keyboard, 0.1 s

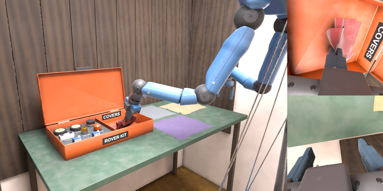R 620 385 1546, 0 100 0, -64 0 77, 94. L -87 406 1119, -30 88 36, -56 -47 68, 2. Base. Camera 492, 0 24 97, 100 -1 0

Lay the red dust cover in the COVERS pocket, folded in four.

L> d4 f9 s5 k1 l1 x2
